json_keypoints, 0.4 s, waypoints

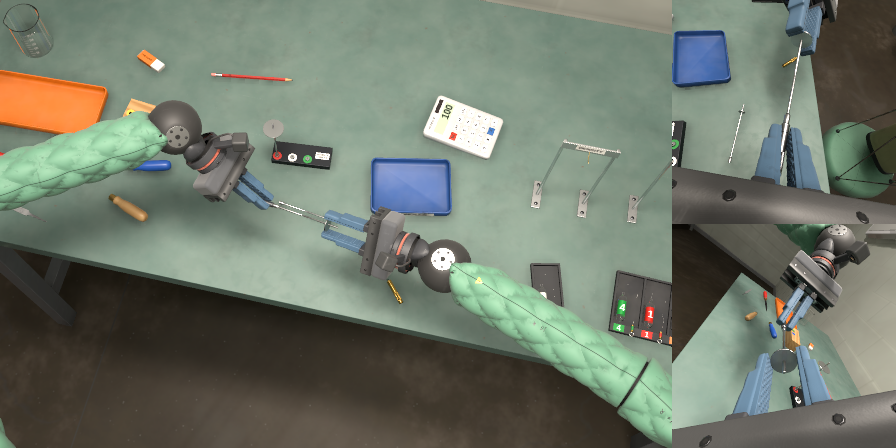R 649 -143 194, 34 93 -15, 62 -10 78, 26. L 693 -19 183, -24 -67 -71, -94 34 0, 8. Camera 105 -196 1497, 39 3 -92, 8 -100 0
{"right": {"points": [608.1, -254.2, 211.8, 634.3, -140.4, 175.9, 662.7, -144.9, 211.8]}, "left": {"points": [722.1, 61.0, 267.6, 680.0, -14.3, 183.0, 706.1, -23.7, 182.9]}}

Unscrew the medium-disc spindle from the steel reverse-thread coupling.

{"right": {"points": [608.2, -254.1, 211.6, 628.8, -136.0, 189.9, 667.9, -148.8, 198.0]}, "left": {"points": [722.1, 60.6, 267.7, 683.5, -16.0, 183.1, 702.3, -22.8, 183.1]}}
